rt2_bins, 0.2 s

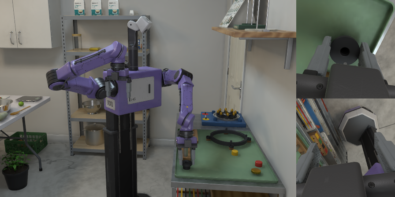R 345 -296 358, 0 0 -100, -81 -59 0, 94. L 611 -84 37, 21 -15 -97, -57 -82 0, 49. Base. Camera 1546 -1046 705, -76 59 -25, 61 79 0

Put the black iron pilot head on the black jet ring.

0 128 128 128 128 128 128 0 127 131 142 128 128 131 151 128 128 128
